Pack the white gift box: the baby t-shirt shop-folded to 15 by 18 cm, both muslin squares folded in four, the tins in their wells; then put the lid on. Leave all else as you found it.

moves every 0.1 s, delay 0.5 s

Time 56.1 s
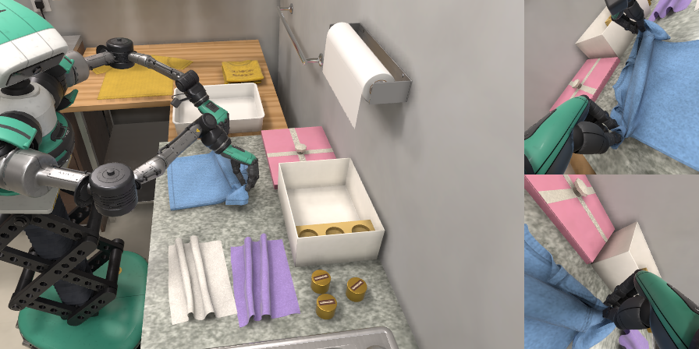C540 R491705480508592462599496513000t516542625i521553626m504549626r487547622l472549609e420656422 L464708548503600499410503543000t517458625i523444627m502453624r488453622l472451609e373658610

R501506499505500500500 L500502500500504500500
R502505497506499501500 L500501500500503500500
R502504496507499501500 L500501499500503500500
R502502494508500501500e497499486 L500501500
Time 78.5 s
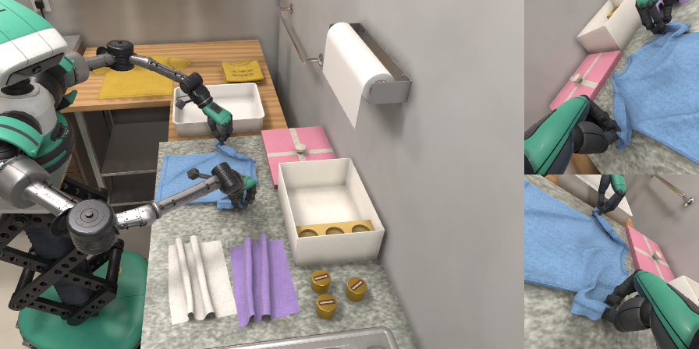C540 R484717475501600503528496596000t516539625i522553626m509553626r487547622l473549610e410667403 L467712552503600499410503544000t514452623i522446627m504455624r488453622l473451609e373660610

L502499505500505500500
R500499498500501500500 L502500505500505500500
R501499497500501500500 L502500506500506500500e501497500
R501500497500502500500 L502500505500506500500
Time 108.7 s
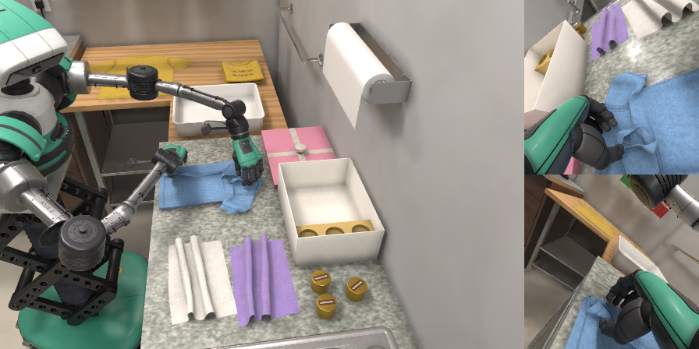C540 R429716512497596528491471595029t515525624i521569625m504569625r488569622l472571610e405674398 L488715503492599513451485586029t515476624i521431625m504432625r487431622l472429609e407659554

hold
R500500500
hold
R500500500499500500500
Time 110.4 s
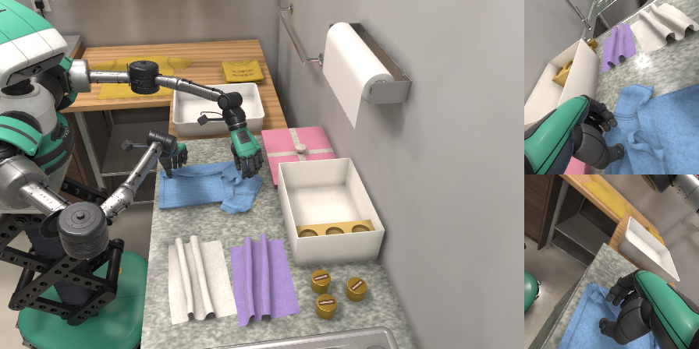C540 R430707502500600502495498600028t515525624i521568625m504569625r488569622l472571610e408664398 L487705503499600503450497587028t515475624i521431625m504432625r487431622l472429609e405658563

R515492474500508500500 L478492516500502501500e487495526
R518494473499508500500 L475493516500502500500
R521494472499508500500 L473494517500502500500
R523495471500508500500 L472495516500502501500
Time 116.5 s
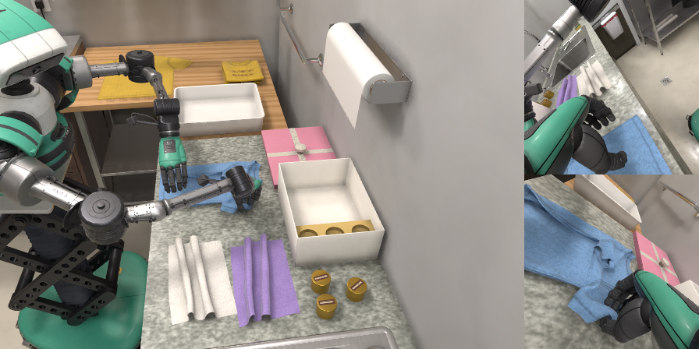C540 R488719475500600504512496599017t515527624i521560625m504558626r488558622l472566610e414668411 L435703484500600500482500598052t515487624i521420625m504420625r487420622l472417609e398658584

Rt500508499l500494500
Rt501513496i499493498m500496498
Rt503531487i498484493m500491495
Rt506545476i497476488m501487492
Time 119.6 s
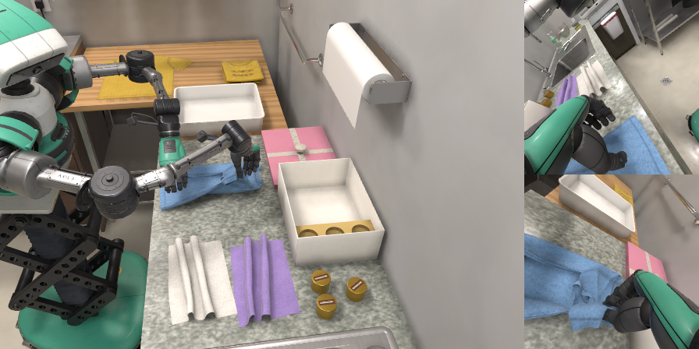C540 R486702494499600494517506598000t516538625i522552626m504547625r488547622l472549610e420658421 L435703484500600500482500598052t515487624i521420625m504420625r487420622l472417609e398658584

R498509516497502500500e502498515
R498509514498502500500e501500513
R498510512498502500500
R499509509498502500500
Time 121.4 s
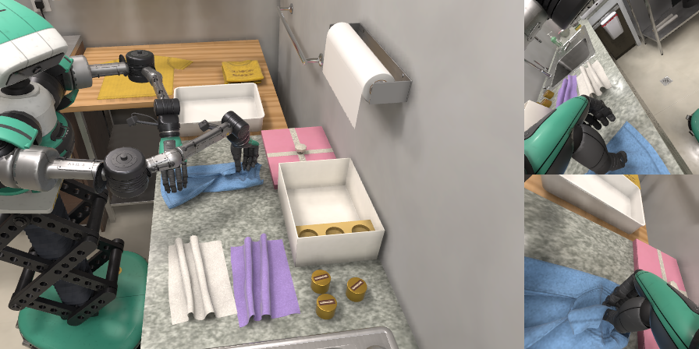C540 R485711511496599483524517596000t516538625i522552626m504547625r488547622l472549610e422658439 L435703484500600500482500598052t515487624i521420625m504420625r487420622l472417609e398658584

L501510498500492500500i500498500m500499500
L501510498500492500500e501499499
L501511498500492499500
L502511498500492499500
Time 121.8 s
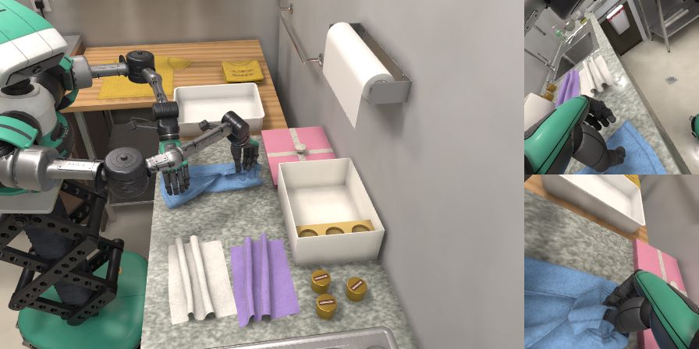C540 R485711511496599483524517596000t516538625i522552626m504547625r488547622l472549610e422658439 L435706484500600500476500597043t515480624i521423625m504422625r487421622l472420609e397659584

L502510498500492500500
L501509499500493500500
L500507499500494500500
L500505499500496500500
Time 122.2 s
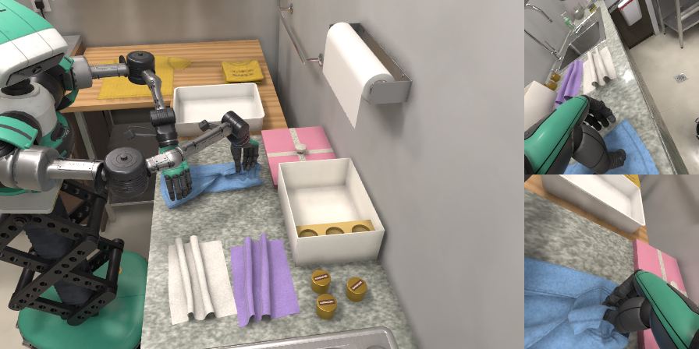C540 R485711511496599483524517596000t516538625i522552626m504547625r488547622l472549610e422658439 L436711483499600500464500593046t514483624i521422625m504422625r487421622l472420609e398659584

hold
hold
hold
L500503500
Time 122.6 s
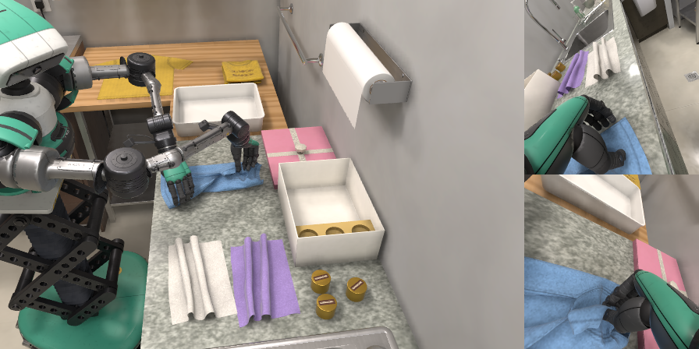C540 R485711511496599483524517596000t516538625i522552626m504547625r488547622l472549610e422658439 L437716482500600500453500588046t514484624i521422625m504422625r487421622l472420609e398661583

L500507500
hold
hold
hold
L500501500t501500501
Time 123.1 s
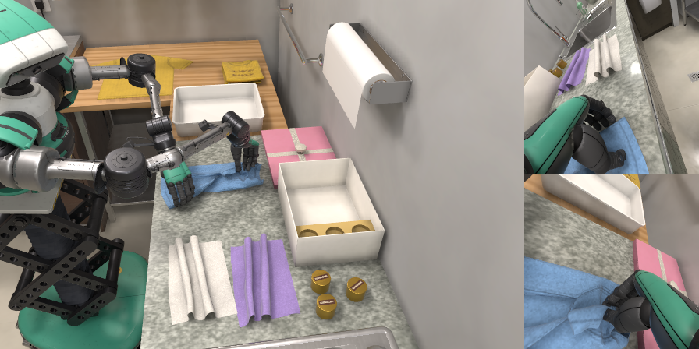C540 R485711511496599483524517596000t516538625i522552626m504547625r488547622l472549610e422658439 L437717482500600500450500587046t514484624i521422625m504422625r487421622l472420609e398661583

L500502500
hold
Lt501500500
hold
Lt501501500
Lt501497500i500503500m500503500r500503500l500502500
Lt500495500i500505500m500505500r500505500l500504500
Li500505500r500505500
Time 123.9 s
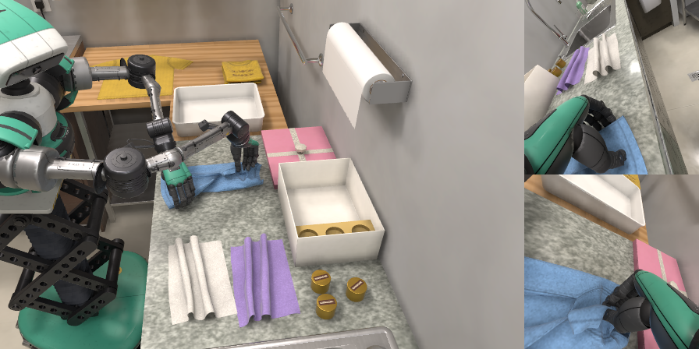C540 R485711511496599483524517596000t516538625i522552626m504547625r488547622l472549610e422658439 L437719482500600500451500587046t515484624i521422625m504422625r487421622l472420609e398662583

Lt500495500i500505500m500505500r500505500l500504500
Lt500495500i500505500m500505500r500506500l500504500
Li500505500m500505500r500506500l500504500
Lt500495500i500505500m500505500r500506500l500504500
Lt501495500i500505500m500505500r500506500l500505500
Lt501494500i500505500m500505500r500506500l500505500
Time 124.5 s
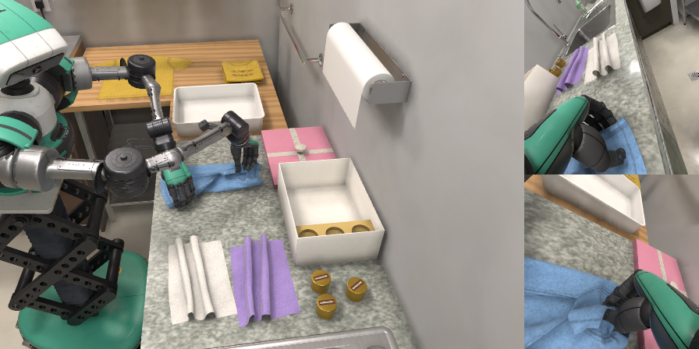C540 R485711511496599483524517596000t516538625i522552626m504547625r488547622l472549610e422658439 L437719482500600500451500587039t515482624i521427625m504427625r487426622l472423609e398662583

Lt501494500i500505500m500505500r500506500l500506500
Lt500494500i500505500m500505500r500506500l501506500
Lt500493500i500505500m500505500r500506500l501506500
Lt500493500i500505500m500505500r500506500l500506500
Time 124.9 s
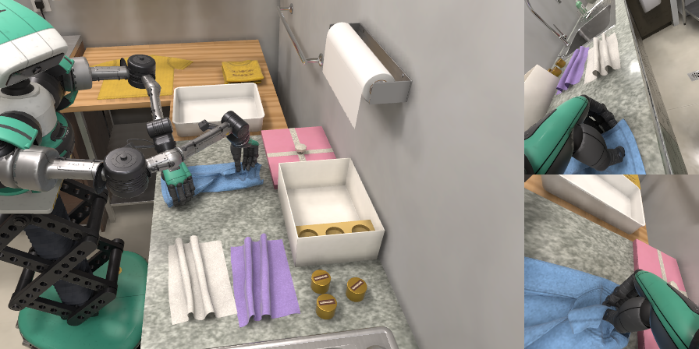C540 R485711511496599483524517596000t516538625i522552626m504547625r488547622l472549610e422658439 L437719482500600500450500587030t514479625i521433625m504433625r487433622l472428609e398662583

Lt500493500i500506500m500505500r500506500l500506500
Lt501493500i500506500m500505500r500506500l500506500
Lt501492500i500506500m500505500r500506500l500506500
Lt501492499i500507499m500505500r500506499l500506500
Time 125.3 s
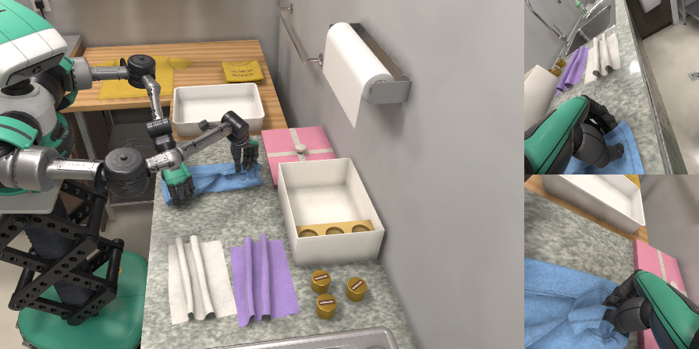C540 R485711511496599483524517596000t516538625i522552626m504547625r488547622l472549610e422658439 L437718482500600500451500587019t515474625i521440626m504439625r487441622l472436610e398662583

Lt500492499i500507498m500505500l500506500
Lt500497499m500506499l500505500
Lt501487496i499507497m500503498
Lt503469487i498516493m501508495
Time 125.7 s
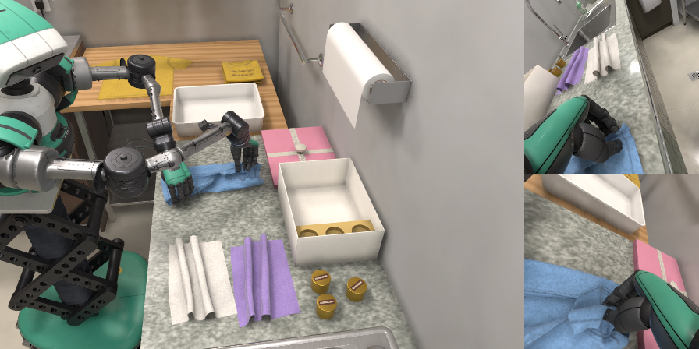C540 R485711511496599483524517596000t516538625i522552626m504547625r488547622l472549610e422658439 L437718482500600500451500587006t515467625i521446626m504445625r487448622l472443610e398662583

Lt506455476i497524488m501511493
Lt508452472i498527486m501513492
hold
Lt508454472
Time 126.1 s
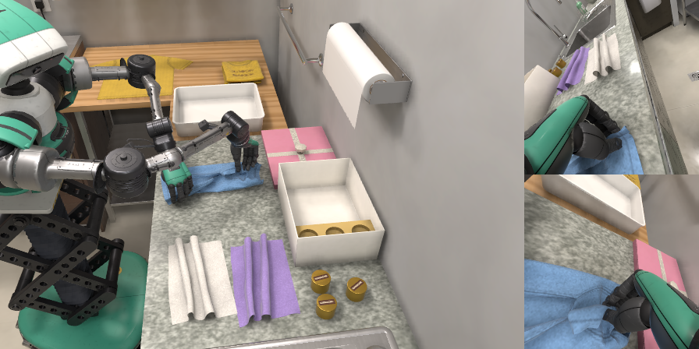C540 R485711511496599483524517596000t516538625i522552626m504547625r488547622l472549610e422658439 L437718482500600500451500587002t514466626i522449626m504449626r487453621l472450610e398662583

Lm499514492
Lt507454472
Lm499515492
Lt507454472i497528485
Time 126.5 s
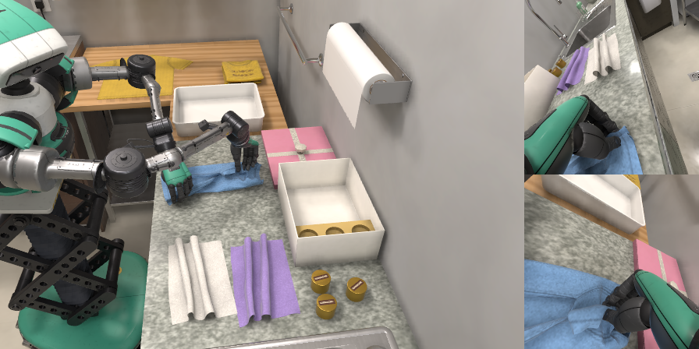C540 R485711511496599483524517596000t516538625i522552626m504547625r488547622l472549610e422658439 L437718482500600500451500587000t514463625i521449626m505448626r487453621l472451610e398662583

hold
hold
L499502501
L499500501500501500500
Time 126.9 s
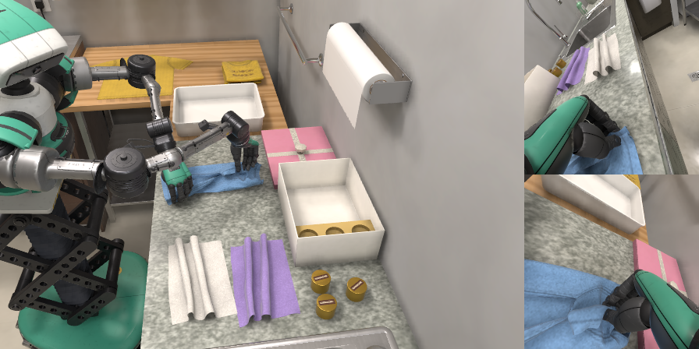C540 R485711511496599483524517596000t516538625i522552626m504547625r488547622l472549610e422658439 L437718482500600500451500587000t515462625i521448626m503450625r487453621l472451610e398662583

L498499501499502499500t507454472
L497497502499503499500
L497495503498504499500
L497493502498504499500
L496493502498504499500
L497494503498505499500
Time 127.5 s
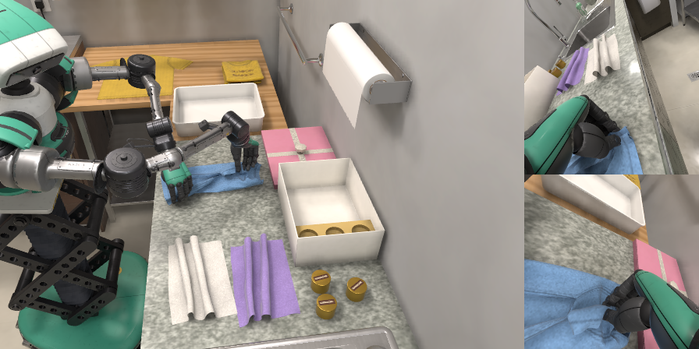C540 R485711511496599483524517596000t516538625i522552626m504547625r488547622l472549610e422658439 L437718482500600500451500587000t515461625i521448626m503450625r487453621l472451610e398662583

L497495504498505499500
L497495503497505500500
L497496503497505500500
L497496504498504499500
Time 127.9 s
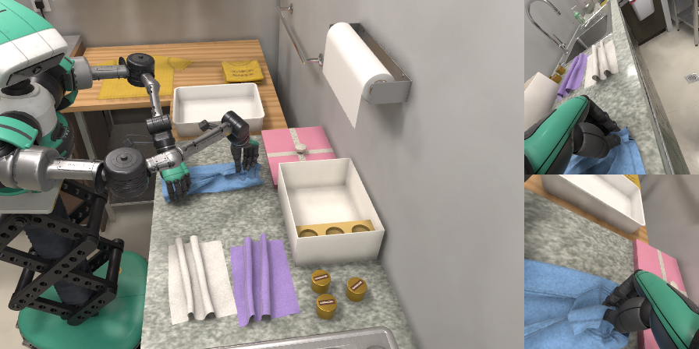C540 R485711511496599483524517596000t516538625i522552626m504547625r488547622l472549610e422658439 L436717483501600497456503590000t515461625i521448626m503450625r487453621l472451610e396662585

L497496504498504499500e496497506
L497497504497505499500
L497497504497505499500
L497498504497505500500
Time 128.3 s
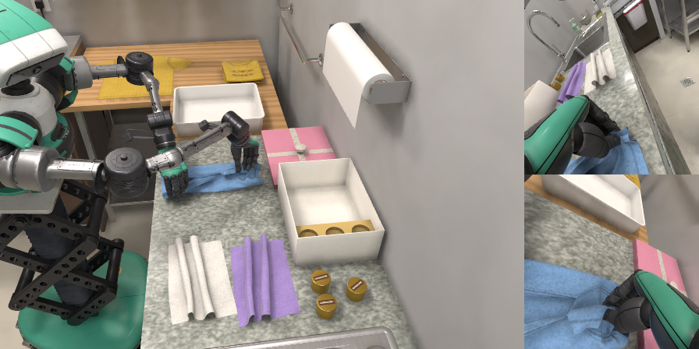C540 R485711511496599483524517596000t516538625i522552626m504547625r488547622l472549610e422658439 L434714484502600494463507592000t515461625i521448626m503450625r487453621l472451610e395662588

L498497504497504500500
L498498504498504499500
L498499504498504499500
L498499503498503500500
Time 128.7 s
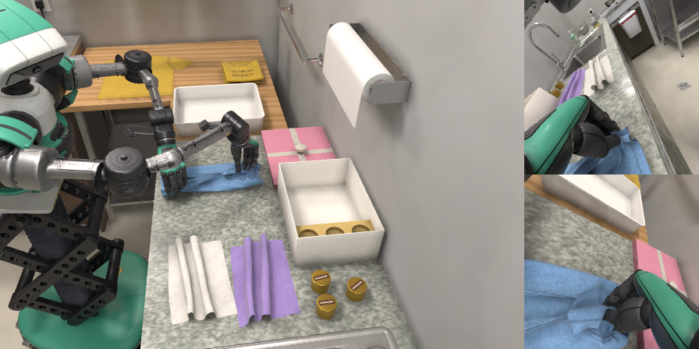C540 R485711511496599483524517596000t516538625i522552626m504547625r488547622l472549610e422658439 L433713486503599489470511595000t515461625i521448626m503450625r487453621l472451610e393662591

L498499502498502500500
L499500502499502500500
hold
hold
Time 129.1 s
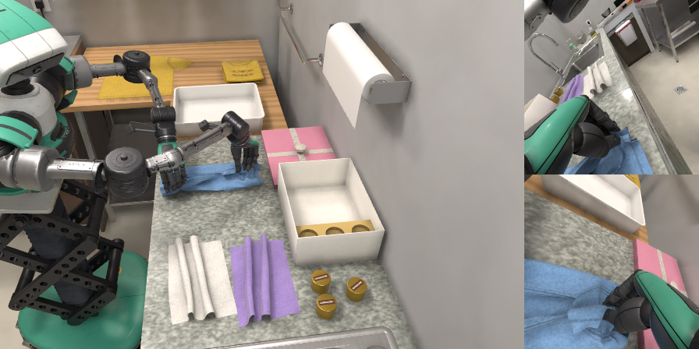C540 R485711511496599483524517596000t516538625i522552626m504547625r488547622l472549610e422658439 L432712488504599485476515596000t515461625i521448626m503450625r487453621l472451610e391663593

hold
L499500501501501500500t506459477i497525487m502510494r500498501l500498500
Rm502487492 L499501503t503481491i499508496m501497499r499488502l497490501
L499501504501502500500t501508499i500487499m501483501r498475502l498481501
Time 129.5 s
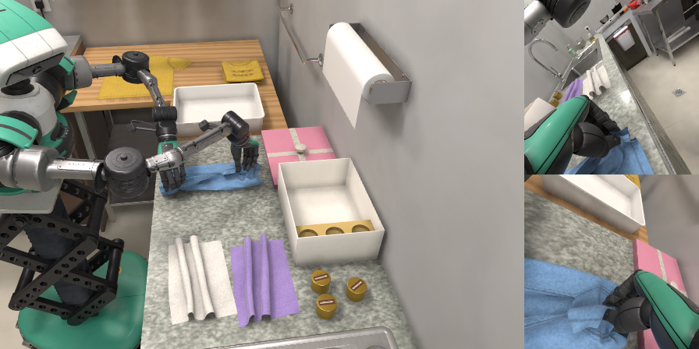C540 R485711511496599483524517596000t516538625i522552626m504547625r488547622l472549610e422658439 L432712488503598483480517596000t515461625i521448626m503450625r487453621l472451610e389664595

L499501504501502500500t500519500i499482500m501483501r500478500l500480500
L500502503502501500500t500523501i499479499m502482500r502490499
L500503502502501501500t499516501i500487500r502494498l501493499
L500502501502501501500t500505500i500496499m501494500l501495499
L500502500502500500500i500501500
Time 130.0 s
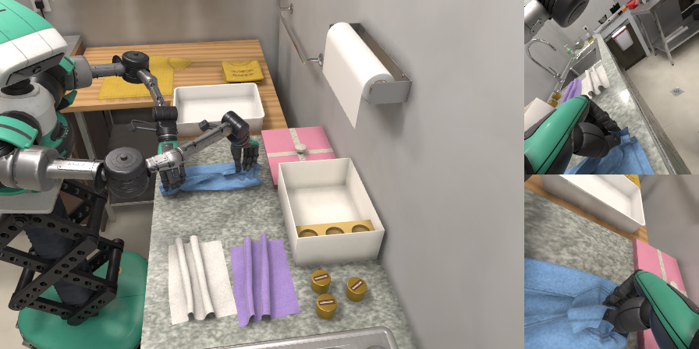C540 R485711511496599483524517596000t516538625i522552626m504547625r488547622l472549610e422658439 L432712489503599484480516597000t515460624i522447626m502450625r487450622l472448610e389664595

L500502499503500500500t500498500i500502500r500499500
L500502499t500499500
L500502498502500500500
L499502498503500500500
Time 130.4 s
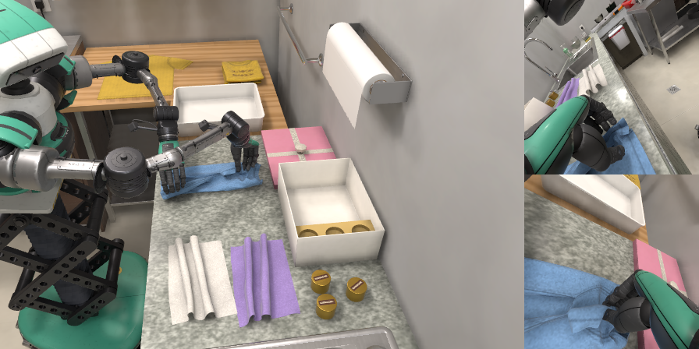C540 R485711511496599483524517596000t516538625i522552626m504547625r488547622l472549610e422658439 L431713491502599486483514597037t515480624i521426626m504429625r488430622l471428610e389664595

L500502498503500501500
L500502498
L500501498501500500500
hold
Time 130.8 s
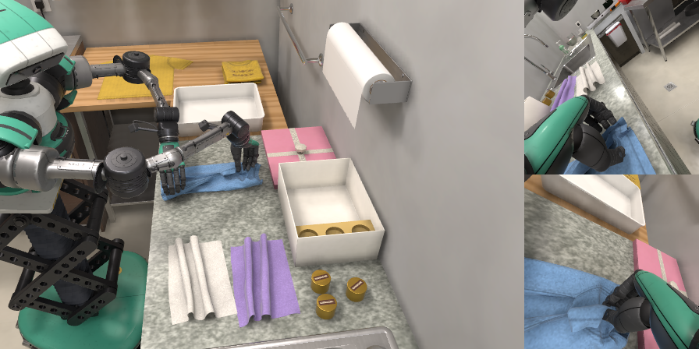C540 R485711511496599483524517596000t516538625i522552626m504547625r488547622l472549610e422658439 L432714491502599489483511598037t515479624i521427625m504427625r488427621l472425609e390664594

hold
hold
L500499500
L501499499501499500500
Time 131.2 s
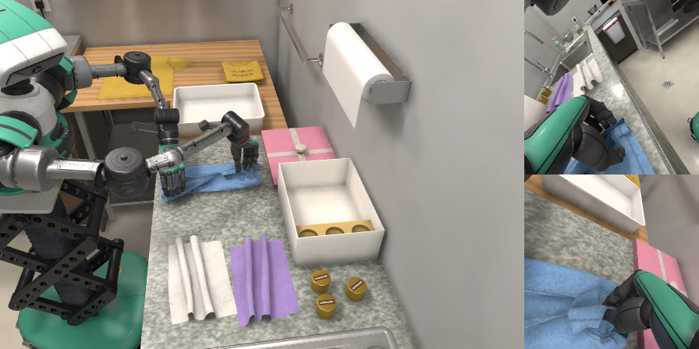C540 R485711511496599483524517596000t516538625i522552626m504547625r488547622l472549610e422658439 L432715490501600493483507598037t515479624i521427625m504427625r488427621l472425609e392663592

L502498498502498500500
L502497497503497501500
L503497497504496501500
L504497496504496501500
L504497496504496501500
